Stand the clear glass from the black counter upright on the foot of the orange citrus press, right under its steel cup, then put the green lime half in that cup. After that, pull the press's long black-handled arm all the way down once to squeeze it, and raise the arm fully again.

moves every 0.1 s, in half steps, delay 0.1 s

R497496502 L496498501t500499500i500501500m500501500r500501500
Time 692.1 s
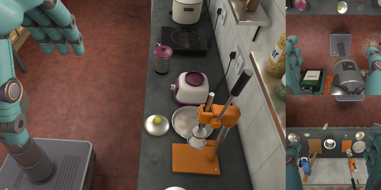C548 R450574328501600500507500600202t500381732i537616735m500616735r463616735e341458323 L470559452499600501494500400202t500620732i537383734m500383734r463383734e365458489

R497496502 L498512497496502498500t500494500i500506500m500506500r500506500
L498534491490504497500t500488500i500512500m500512500r500512500
L496562485485506497500t500488500i500512500m500512500r500512500
L495584481479508496500t500490500i500511500m500511500r500511500
L496596475477510493500t500493500i500511500m500511500r500511500
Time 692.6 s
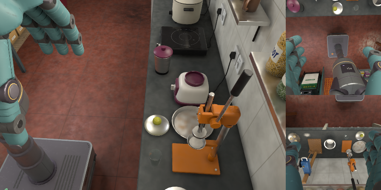C548 R450574328501600500507500600202t500381732i537616735m500616735r463616735e341458323 L470569448501600493490493401184t500608732i537396735m500396735r463396735e365459490

L497600474475510491500t500494500i500511500m500511500r500511500
L497600474474510490500t500494500i500511500m500511500r500511500
L497600474476510489500t500493500i500511500m500511500r500511500
L497600474477510487500t500492500i500511500m500511500r500511500
L498600471479510489500t500492499i500511500m500511500r500511500
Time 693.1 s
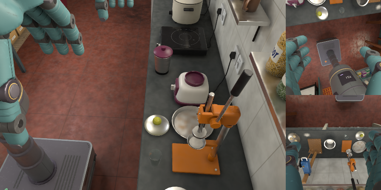C548 R450574328501600500507500600202t500381732i537616735m500616735r463616735e341458323 L470597440505596471479473406158t500598733i537412735m500412735r463412735e370462495

R497498500 L501600469480510488500t500491499i500512500m500512500r500512500
L504600469483510485500t500491499i500512500m500512500r500512500
L504600469484510482500t500490500i500512500m500512500r500512500
L504598469484508482500t500490500i500512500m500512500r500512500
L505598468486508483500t500489500i500512500m500512500r500512500
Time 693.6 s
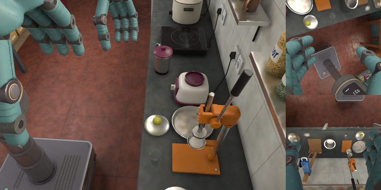C548 R450574327501600500507500600202t500381732i537616735m500616735r463616735e341458323 L472625430511589455465461415128t500586732i537430735m500430735r463430735e383471500

R497496502 L506598465488506481500t500489500i500512500m500512500r500512500e570582557
L509600463490506480500t500488500i500505500m500505500r500505500
L509598463491504479500t500489500i500505500m500505500r500505500
L513596462493504478500t500489500i500503500m500503500r500503500
L512596460493504478500t500488500
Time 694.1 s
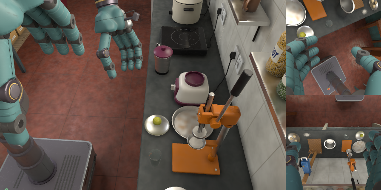C548 R450574328501600500507500600202t500381732i537616735m500616735r463616735e341458323 L475651419521582446452461421101t500570732i537441735m500441735r463441735e401492513

L512596457494502477500t500499500i500501500m500501500r500501500
L515596458497500477500t500495499i500505499m500505499r500505499
L517594456499500476500t500498500i500501500m500501500r500501500
L518594455499498476500t500495500
L517594454499496476500t500499500i500499500m500499500r500499500
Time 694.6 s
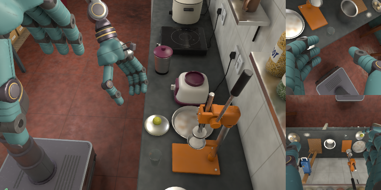C548 R450574328501600500507500600202t500381732i537616735m500616735r463616735e341458323 L481677408535575444443470424089t500562732i537445734m500445734r463445734e417525523

L517594454500496474500t500492499i500504499m500504499r500504499e542648492
L519592452503496475500t500497500i500499500m500499500r500499500e538646478
Re514502502 L519592450503494475500t500495500i500502500m500502500r500502500e532646470
L521592453503492475500t500501501i500498501m500498501r500498501
L520592451503492475500
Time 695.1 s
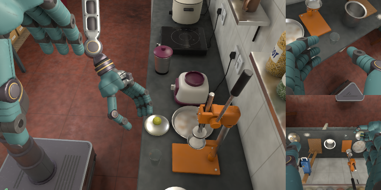C548 R450574328501600500506500600202t500381732i537616735m500616735r463616735e341458323 L488702394552566446440484422083t500557731i537446734m500446734r463446734e428562520

L521590453504492476500i500498500m500498500r500498500
L520588454504490476500
L516574459502492480500
L511554469503494485500
L506528485
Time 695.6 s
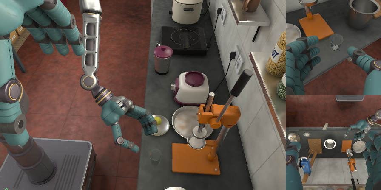C548 R450574327501600500507500600202t500381732i537616735m500616735r463616735e341458323 L495725383567556452443498418086t500558732i537444734m500444734r463444734e430597507

L499510496500498497500
L498500501
hold
hold
L498496501
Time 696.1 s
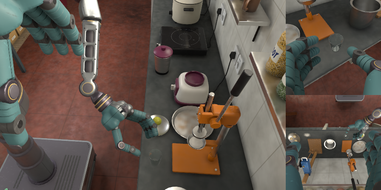C548 R450574327501600500507500600202t500381732i537616735m500616735r463616735e341458323 L495727381569554453444500417086t500558732i537444734m500444734r463444734e430603503

hold
L497494502
hold
L498494504
hold
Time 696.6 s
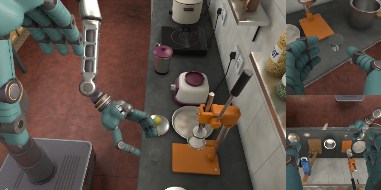C548 R450574327501600500507500600202t500381732i537616735m500616735r463616735e341458323 L495727381569554453444500417086t500558732i537444734m500444734r463444734e430603503

L498496501
L499500498
L499510488
L500522477
L508526471
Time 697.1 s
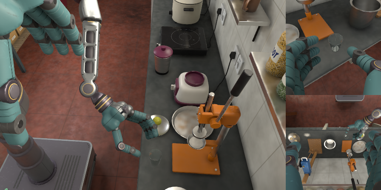C548 R450574328501600500507500600202t500381732i537616735m500616735r463616735e341458323 L495729380569554453444499417086t500558732i537444734m500444734r463444734e430604502

L516526472
L523522477
L527520479
L528518481
L528518481
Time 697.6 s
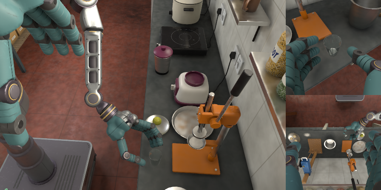C548 R450574327501600500507500600202t500381732i537616735m500616735r463616735e341458323 L502737373569554453444499417086t500558732i537444734m500444734r463444734e430611494

L526516482
L522514486
L512506493
hold
hold
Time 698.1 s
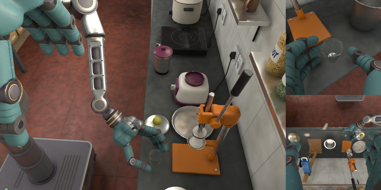C548 R450574327501600500507500600202t500381732i537616735m500616735r463616735e341458323 L507741369569554453444499417086t500558732i537444734m500444734r463444734e430615487

Lt500497500i500503500m500503500r500503500
Lt500495500i500505500m500505500r500505500
Lt500495500
Lt500495500i500505500m500505500r500505500
Lt500494500i500505500m500505500r500505500
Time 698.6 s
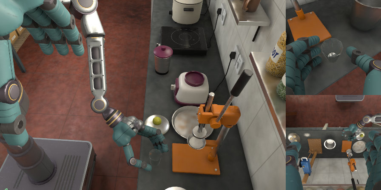C548 R450574327501600500507500600202t500381732i537616735m500616735r463616735e341458323 L507741369569555453444500417078t500555732i537448735m500448735r463448735e430615487

Lt500494500i500505500m500505500r500505500
Lt500494500i500505500m500505500r500505500
Lt500494500i500505500m500505500r500505500
Lt500494500i500505500m500505500r500505500
Lt500494500i500505500m500505500r500505500
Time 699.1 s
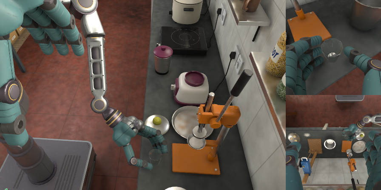C548 R450574327501600500507500600202t500381732i537616735m500616735r463616735e341458323 L507741369569555453444500417064t500547732i537455735m500455735r463455735e430615487

Lt500494500i500505500m500505500r500505500
Lt500494500i500505500m500505500r500505500
Lt500494500i500505500m500505500r500505500
Lt500494500i500505500m500505500r500505500
Lt500499500i500505500m500501500r500505500
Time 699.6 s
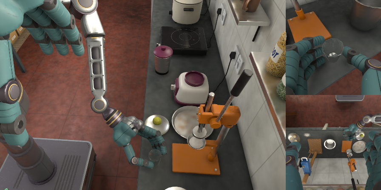C548 R450574327501600500507500600202t500381732i537616735m500616735r463616735e341458323 L507741369569555453444500417049t500539732i537462734m500461735r463462734e430615487

Li500505500r500505500
Li500505500m500500499r500505500
Li500500499r500505500
Li500499500r500505500
Lt500495499i500501500m500502500r500500499
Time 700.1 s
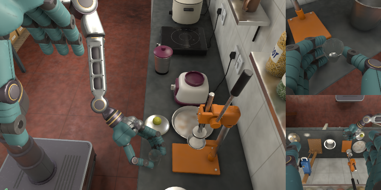C548 R450574327501600500507500600202t500381732i537616735m500616735r463616735e341458323 L507741369569555453444500417050t500540733i537467734m500461734r463469735e430615487

Lt500492498i500504500m500503500r500501499
Lt500489497i500506499m500505500r500503499
Lm500505499r500504499
Lt500490497r500505499
hold
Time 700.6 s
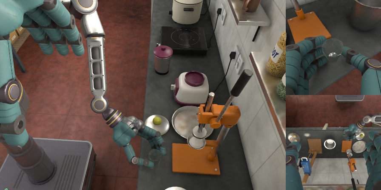C548 R450574327501600500507500600202t500381732i537616735m500616735r463616735e341458323 L507741369569555453444500417047t500537732i537467735m500462735r463468735e430615487

Lm500505499
hold
L498492501
L498474501
L504458502
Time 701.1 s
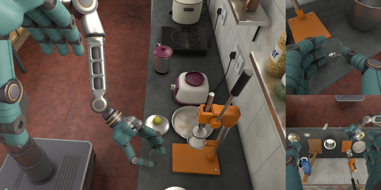C548 R450574327501600500507500600202t500381732i537616735m500616735r463616735e341458323 L507740369569555453444500417047t500537732i537467735m500462735r463468735e430615487

L529460505
L559472510
L578486512500500500500
L584492516
L568494512
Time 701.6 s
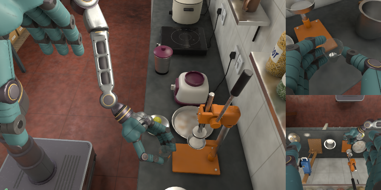C548 R450574327501600500507500600202t500381732i537616735m500616735r463616735e341458323 L520734370569555453444500417047t500537732i537467735m500462735r463468735e433608486

L547494511
L522494506
hold
L497494502
hold
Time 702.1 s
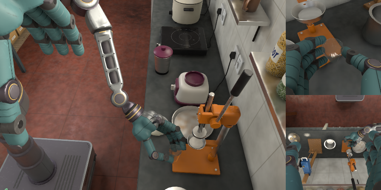C548 R450574327501600500507500600202t500381732i537616735m500616735r463616735e341458323 L529734372569555453444500417047t500537732i537467735m500462735r463468735e433609484

L502496503
L520496502
L539496505
R497496502 L556496507
L566496507
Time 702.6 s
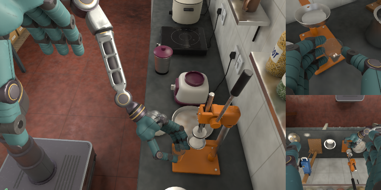C548 R450574327501600500507500600202t500381732i537616735m500616735r463616735e341458323 L536735372569555453444500417047t500537732i537467735m500462735r463468735e433609482

L566494509
L557494508
L538498506
L519504505
L505508503
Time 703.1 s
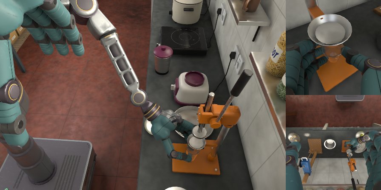C548 R450574327501600500507500600202t500381732i537616735m500616735r463616735e341458323 L551736374569555453444499417047t500537732i537467735m500462735r463468735e432613476

L498510501t500494499r500504499
L498506501t500498500i500502500m500502500r500501500
Lt500501500i500499500m500499500r500499500
Lt500501500i500498500m500498500r500498500
Lt500502500i500497500m500498500r500497500
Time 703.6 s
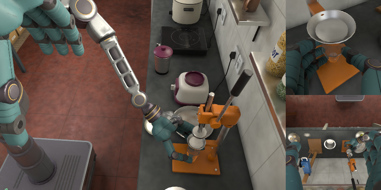C548 R450574327501600500507500600202t500381732i537616735m500616735r463616735e341458323 L551738374569555453444500417049t500538732i537466735m500461735r463468735e431617474

Lt500502500i500497500m500497500r500497500
Lt500506500i500493500m500495500r500493500
Lt500510500i500488500m500490500r500487500
Lt500515500i500484500m500485500r500483500
Li500487500r500486500
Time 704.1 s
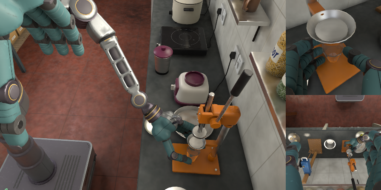C548 R450574327501600500507500600202t500381732i537616735m500616735r463616735e341458323 L551738374569555453444500417064t500546733i537457735m500454735r463458735e431617474

Lm500494500
Lm500500499
Lt500502500m500501500
Lm500501500
hold
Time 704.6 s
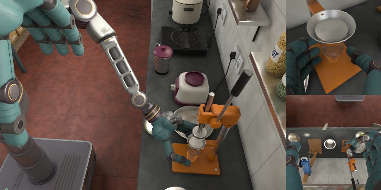C548 R450574327501600500507500600202t500381732i537616735m500616735r463616735e341458323 L551738374569555453444500417081t500555732i537447735m500446735r463447735e431617474

hold
hold
hold
L497494502
hold
